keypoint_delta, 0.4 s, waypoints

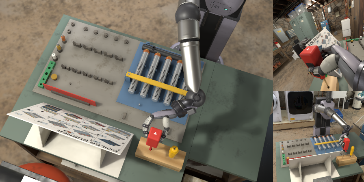R 87 1099 293, -31 35 -88, -94 0 33, 36, tips 13 11 104, 18 59 106, 4 60 105, -10 61 101. Base. Camera 1344, 2 92 39, 100 -3 0

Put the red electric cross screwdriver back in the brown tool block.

R501509500485502505511502495t503531492i500486496m501487495r500498500 B500500500
